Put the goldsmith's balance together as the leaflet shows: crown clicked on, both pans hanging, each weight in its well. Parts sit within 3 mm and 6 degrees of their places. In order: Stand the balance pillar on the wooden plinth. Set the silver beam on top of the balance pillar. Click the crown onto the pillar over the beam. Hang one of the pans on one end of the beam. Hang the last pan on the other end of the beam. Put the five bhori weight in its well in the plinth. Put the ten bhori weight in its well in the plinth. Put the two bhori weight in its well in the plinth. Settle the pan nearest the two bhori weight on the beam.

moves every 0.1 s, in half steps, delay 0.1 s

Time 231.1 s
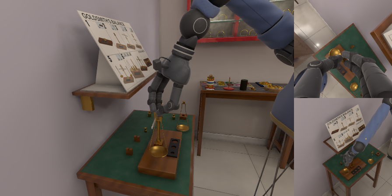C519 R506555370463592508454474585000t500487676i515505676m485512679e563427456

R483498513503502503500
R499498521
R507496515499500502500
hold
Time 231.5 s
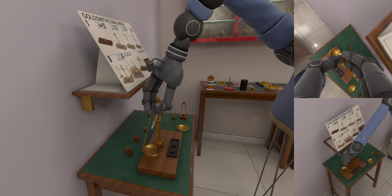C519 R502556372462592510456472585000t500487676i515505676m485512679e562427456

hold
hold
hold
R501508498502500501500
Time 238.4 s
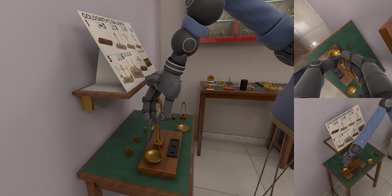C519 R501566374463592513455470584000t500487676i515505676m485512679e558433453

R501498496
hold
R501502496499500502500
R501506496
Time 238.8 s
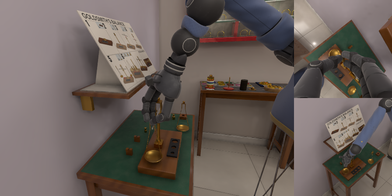C519 R501566374463592513455470584000t500487676i515505676m485512679e558433453

R502510494501500503500
R502510494
R504506495
R503502499
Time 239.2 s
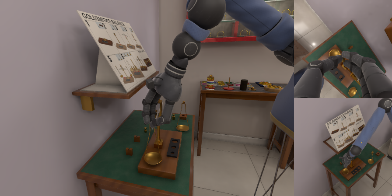C519 R501568373462591513455469584000t500487676i515505676m485512679e557434452

hold
hold
hold
Rt500504499m500492497
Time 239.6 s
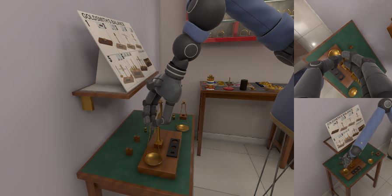C519 R501569373462591513456469584000t500487676i515505676m485512679e556434452

Rt500501500m500497499
Rt500499500i500501500m500501500
Rt500498500i500503500m500502500
Rt500497499i500504500m500503499
Rt500496499i500505500m500504499
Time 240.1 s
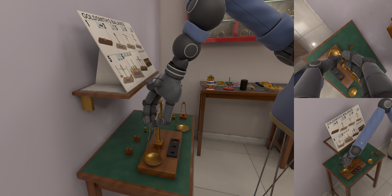C519 R501569373462591513456469584002t500485677i515507676m485514679e556434452

Rt500488500i500515501m500512499
Ri500516502
hold
Ri500507501
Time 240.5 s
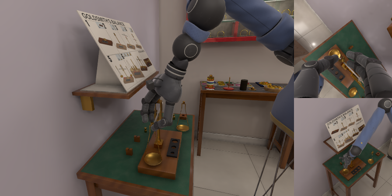C519 R501569373462591513456469584025t500475676i515521677m485524678e556434452

hold
hold
R503496497
R510480495
R519462494e518476504
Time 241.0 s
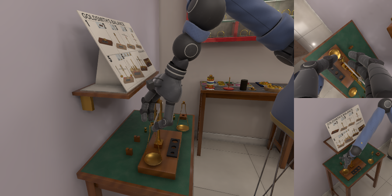C519 R502568373462591513456469584030t500473676i515525678m485526678e556434452

R537446504501496498500e531464519
R556440517501490496500
R567448538501486496500
R572462556502482494500
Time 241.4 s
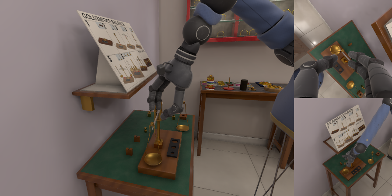C519 R511557376462592512451469582030t500473676i515525678m485526678e563426456

R568478572503480492500
R563492581501480490500e547496605
R558502585501480490500e547504609
R552504588501480490500e546514613
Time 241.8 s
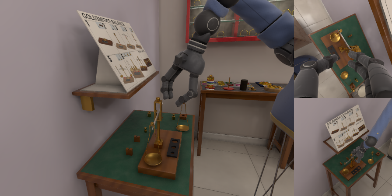C519 R524553392465593507438471573030t500473676i515525678m485526678e573422476

R547508590501480490500e549524616
R545512591501480490500e553530616
R545514591501480492500e557536612
R544514589501480492500e561538612
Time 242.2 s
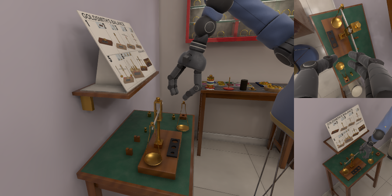C519 R534556413470595502426475563030t500473676i515525678m485526678e584426501

R542520588501482492500e561544605
R538524587501482492500e563550600
R532532579503484492500
R527538569503486492500
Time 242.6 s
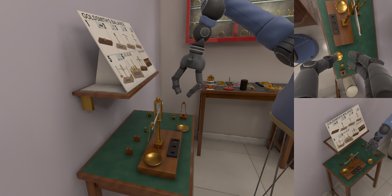C519 R542561432475597498417479551030t500473676i515525678m485526678e598435524

R514538545502490494500
R507532523501494496500
R502518507
hold
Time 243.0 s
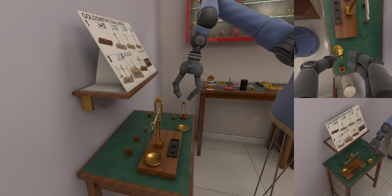C519 R545569442479598497413482545030t500473676i515525678m485526678e602444535

hold
hold
R504514495t500504500i500496500m500496500
R504530493t500505500e482516498
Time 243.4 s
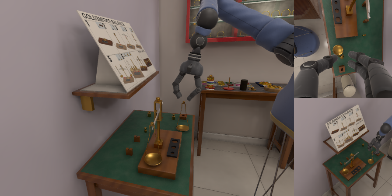C519 R545570442479598498413482545030t500473676i515525678m485526678e602445535

R502532494i500496500m500496500e482516498
R497522497t500505500i500496500m500496500
R499510497t500505500i500496500m500496500
Ri500496500m500496500
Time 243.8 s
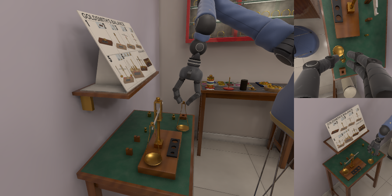C519 R545576441479598498413482545019t500479676i515520678m485521678e598447534

Rt500505500i500496500m500495500
Rt500504500i500496500m500496500
Rt500505500i500496500m500495500
Rt500505500i500495500m500495500
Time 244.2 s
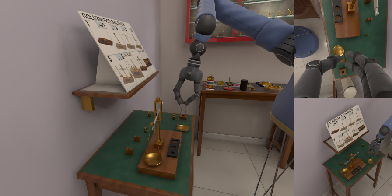C519 R545576441479598498413482545008t500485676i515516678m485516678e597447534

Rt500504500i500495500m500495500
Rt500499500i500495500m500501500
Rt500499500i500495500m500501500
Rt500502499i500500499m500497499
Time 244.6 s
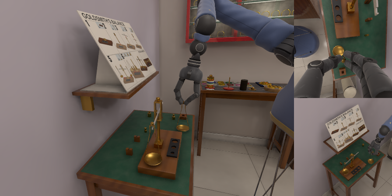C519 R545576441479598498413482545003t500486677i515510678m485515679e597447534

Rt500506498i500499499m500494498
Rt500508497i500498498m500492497
Ri500497499m500493498
R501488496
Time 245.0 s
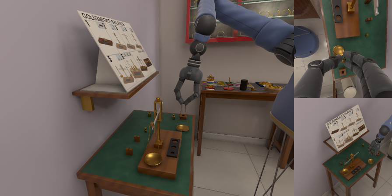C519 R545576441479598498413482545000t500489676i515508677m485514678e597447534

R499478496
R489470494m500492497
R480464491t500506498
R469458485i500499500
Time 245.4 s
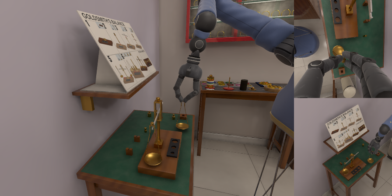C519 R543572441479598498413482545000t500489676i515506676m485514679e599446534

R462454481t500507497e498478480
R450450474502500501500m500491497e491472471
R441450467e480474466
R438456458e469478460
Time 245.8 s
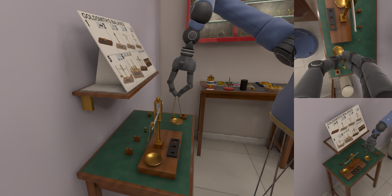C519 R533562436479598498413482545000t500489676i515506676m485514679e597440529

R440464452e462482455
R445472450e462488455
R455478453e466490459
R466484459
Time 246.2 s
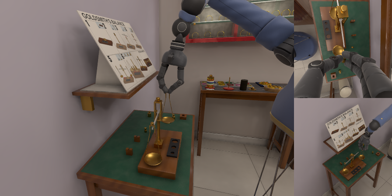C519 R521555426479598499413482545000t500489676i515506676m485514679e590435518

R475488462
R486494468
R492496474
R497496484
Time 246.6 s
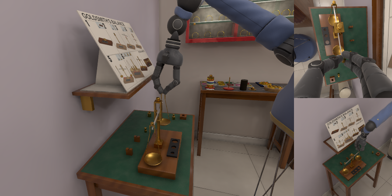C519 R516554419479598499413482545000t500489676i515506676m485514679e584433510

hold
hold
R503498499
hold
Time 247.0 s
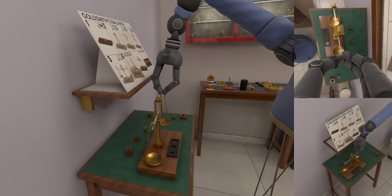C519 R515554418479598498413482545000t500489676i515506676m485514679e583433509

hold
R503506499500498500500
R503516499500494500500
R503526499500494500500
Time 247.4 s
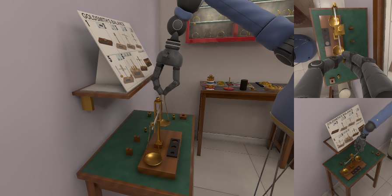C519 R515555418479598498412482544000t500489676i515506676m485514679e583434509

R500530500499494502500
R500530500501492503500e489518507
R503528499e490514503
R503520497500496500500e492514504
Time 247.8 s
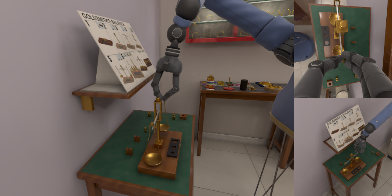C519 R515562418478598497410481540000t500489676i515506676m485514679e580437510

R503514497500496500500
R503508499
R503508499
R503508499
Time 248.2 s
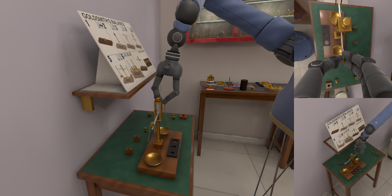C519 R515565418478598497409481538000t500489676i515506676m485514679e579439510

R503508497
R501506496
hold
hold
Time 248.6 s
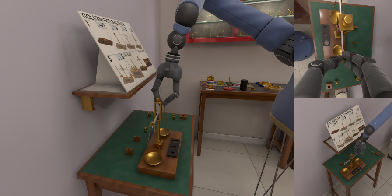C519 R515568418478598497409481538000t500489676i515506676m485514679e578440510

R503498499
hold
hold
hold
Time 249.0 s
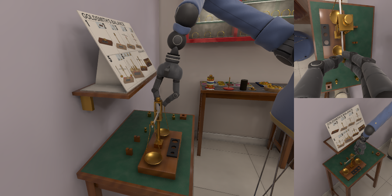C519 R515568419478598497409481538000t500489676i515506676m485514679e578440510

Rt500504499m500492497
Rt500501500m500497499
Rt500499500i500501500m500501500
Rt500498499i500503500m500502500
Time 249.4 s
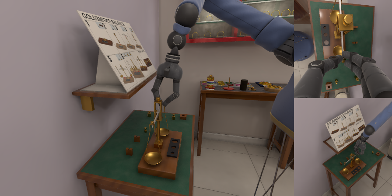C519 R515568419478598497409481538000t500488677i515505676m485514679e578440510

Rt500497499i500504500m500504500
Rt500496500i500505501m500504500
Rt500488500i500515501m500511499
Rt500488500i500516501m500508499
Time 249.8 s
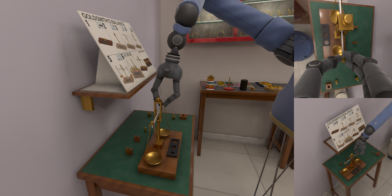C519 R515568419478598497409481538007t500484676i515510677m485519679e578440510

Rt500490500i500513501
Ri500507501m500502500
hold
hold
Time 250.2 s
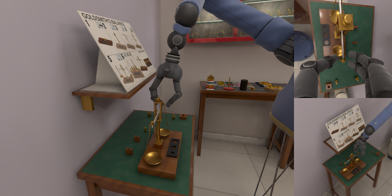C519 R515568419478598497409481538029t500473676i515525678m485525678e578440510

R501494496
R505480498
R512464502
R528462524499510502500
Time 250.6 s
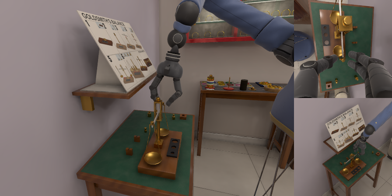C519 R516565419478597497409481538030t500473676i515525678m485526678e579440510

R539472545498520506500e551492547
R544500564497526508500e552508558
R543528572497532508500e542528563
R539546572497532508500e534540562
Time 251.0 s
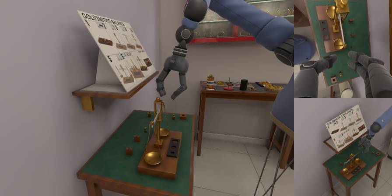C519 R524563430473596499417478552030t500473676i515525678m485526678e589438519

R537552572497532508500e531542559
R537554570497532508500e529544557
R537556570497532508500e529554558
R536558569498530506500e524584567
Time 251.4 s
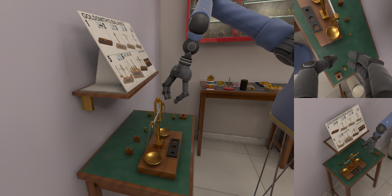C519 R531574446468595503434476571030t500473676i515525678m485526678e595446532

R532560568498530506500e524590567
R528564567499528508500e525576555
R525566563499526508500e527562545
R518566553498524506500
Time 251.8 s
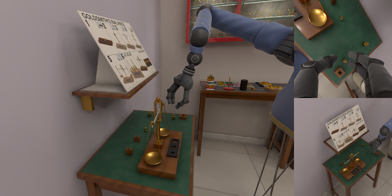C519 R537589462464593508452474584030t500473676i515525678m485526678e601462545

R509562543499518504500e515572537
R502552530501512503500e509578535
R500536519501508503500e508560526
R500516506
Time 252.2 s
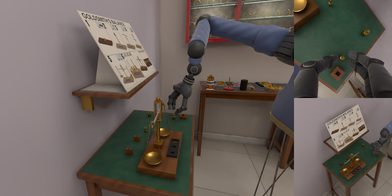C519 R538602471464592511463474589030t500473676i515525678m485526678e603476552

hold
hold
hold
R499514497t500503500i500496500m500496500
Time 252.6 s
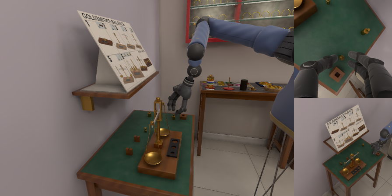C519 R538603472463592512464474590030t500473676i515525678m485526678e603479553

R496528499499500502500t500504500i500495500m500495500
R494528500t500504500
R496518501t500504500i500495500m500495500
R498508499t500504500i500495500m500495500
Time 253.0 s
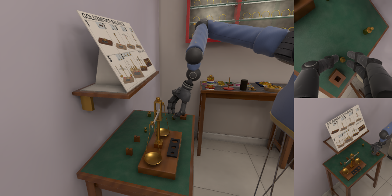C519 R536608472463592512464474590022t500477676i515521678m485521678e601483554

Rt500504500i500495500m500495500
Rt500504500i500495500m500495500
Rt500504500i500495500m500495500
Rt500504500i500495500m500495500
